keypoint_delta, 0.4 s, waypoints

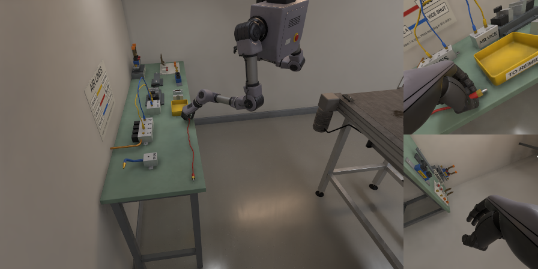R 274 685 1996, -25 68 69, -81 -53 24, 31, tips 15 24 124, 23 70 125, 5 70 125, -11 40 66, -27 38 59. L -121 888 1361, -5 98 18, 100 4 8, 16, tips 15 -27 125, 21 -57 126, 5 -59 125, -11 -40 66, -27 -38 59. Base. Camera 904, -2 60 80, 100 4 0

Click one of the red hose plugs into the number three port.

R500500500497497501504502499t500500500i500499500r500500500l500500500 L500503500492500499507500500t500497500i500503500m500507500r500500500l500500500 B500500500
